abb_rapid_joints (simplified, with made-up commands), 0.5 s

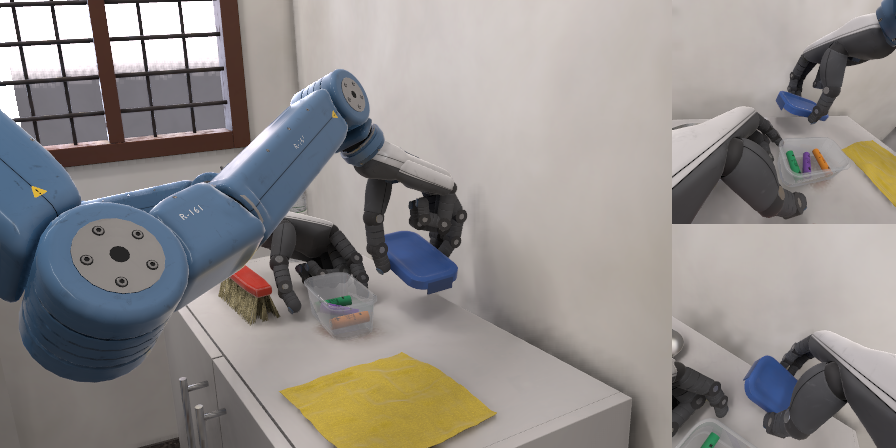R joints 30 40 -32 103 24 -76 41, 790 -321 98, 5 0 -100, 99 -12 5, 80, tips 22 15 177, 34 116 178, 9 116 178, -14 58 84, -30 58 75. L joints 24 7 -44 88 37 -43 46, 687 -229 27, -15 -74 -65, -98 20 0, 65, tips 22 -8 177, 21 -126 178, 9 -62 105, -14 -57 94, -30 -55 85. Torso joints 396. Camera 197 -1049 417, 51 82 -27, 84 -54 -6
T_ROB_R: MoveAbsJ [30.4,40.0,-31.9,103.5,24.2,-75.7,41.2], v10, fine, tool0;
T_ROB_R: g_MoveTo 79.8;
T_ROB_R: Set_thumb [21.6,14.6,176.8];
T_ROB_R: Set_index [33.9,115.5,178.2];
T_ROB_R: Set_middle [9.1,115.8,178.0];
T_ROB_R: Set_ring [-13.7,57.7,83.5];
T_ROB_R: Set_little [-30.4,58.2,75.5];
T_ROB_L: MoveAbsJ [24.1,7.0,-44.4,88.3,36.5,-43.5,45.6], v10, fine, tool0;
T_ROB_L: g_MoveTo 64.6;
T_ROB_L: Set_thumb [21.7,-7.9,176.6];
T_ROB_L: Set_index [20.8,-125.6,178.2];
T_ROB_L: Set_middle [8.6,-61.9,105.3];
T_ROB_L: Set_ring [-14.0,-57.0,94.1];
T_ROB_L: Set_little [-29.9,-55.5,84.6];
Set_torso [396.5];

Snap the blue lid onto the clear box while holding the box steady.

T_ROB_R: MoveAbsJ [23.4,41.2,-31.2,117.5,18.5,-85.6,51.1], v200, fine, tool0;
T_ROB_R: g_MoveTo 64.7;
T_ROB_R: Set_thumb [22.5,33.1,175.6];
T_ROB_R: Set_index [33.3,106.7,177.4];
T_ROB_R: Set_middle [8.9,106.8,176.7];
T_ROB_R: Set_ring [-14.6,60.4,79.2];
T_ROB_R: Set_little [-30.7,59.9,71.7];
T_ROB_L: MoveAbsJ [23.8,6.5,-44.5,87.7,35.7,-43.0,45.8], v20, fine, tool0;
T_ROB_L: g_MoveTo 52.2;
T_ROB_L: Set_thumb [21.8,-15.9,176.6];
T_ROB_L: Set_index [21.6,-116.9,178.1];
T_ROB_L: Set_middle [9.3,-61.9,105.5];
T_ROB_L: Set_ring [-14.1,-57.8,94.1];
T_ROB_L: Set_little [-29.7,-55.5,84.0];
